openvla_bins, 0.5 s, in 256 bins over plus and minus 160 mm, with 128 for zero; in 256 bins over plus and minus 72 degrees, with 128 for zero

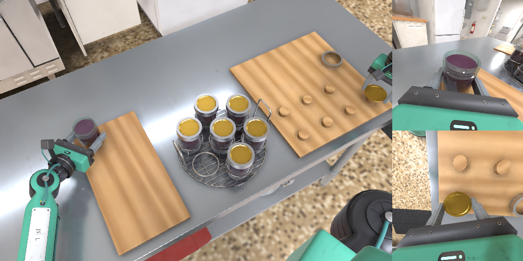R 569 -120 1026, 1 51 86, -69 -62 38, 66. L -312 7 969, 36 -66 66, 93 30 -20, 65. Base. Camera 882, -2 -52 -86

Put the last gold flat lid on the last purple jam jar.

49 117 88 128 128 128 125 128 128 128 128 128 128 117 128 128 128
